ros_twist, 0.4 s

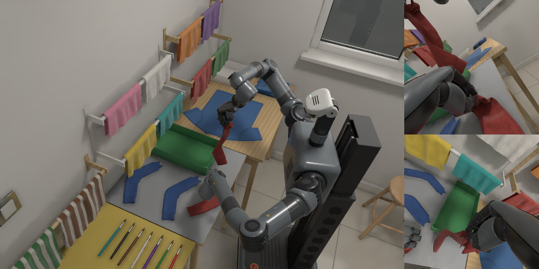R 422 -140 322, -16 9 -98, 83 -52 -18, 0, tips 16 44 121, 24 56 125, 6 56 124, -13 51 121. L 432 -10 48, -3 -36 -93, 10 93 -36, 0, tips 19 -47 120, 25 -62 126, 6 -56 125, -13 -51 121. Base. Camera 465 1039 1346, 4 -73 -68, -99 -12 7

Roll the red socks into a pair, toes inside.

right_twist: {linear: {x: 0.000, y: 0.000, z: 0.000}, angular: {x: 0.00, y: 0.00, z: 0.00}}
right_gripper: {position: 0.000}
right_thumb: {thumb_x: 0.000, thumb_y: 0.000, thumb_z: 0.000}
right_index: {index_x: 0.000, index_y: 0.000, index_z: 0.000}
right_middle: {middle_x: 0.000, middle_y: 0.000, middle_z: 0.000}
right_ring: {ring_x: 0.000, ring_y: 0.000, ring_z: 0.000}
left_twist: {linear: {x: 0.003, y: 0.016, z: -0.023}, angular: {x: -0.51, y: 0.05, z: 0.05}}
left_gripper: {position: 0.000}
left_thumb: {thumb_x: 0.000, thumb_y: 0.000, thumb_z: 0.000}
left_index: {index_x: 0.000, index_y: 0.000, index_z: 0.000}
left_middle: {middle_x: 0.000, middle_y: 0.000, middle_z: 0.000}
left_ring: {ring_x: 0.000, ring_y: 0.000, ring_z: 0.000}
cmd_vel: {linear: {x: 0.000, y: 0.000}, angular: {z: 0.000}}
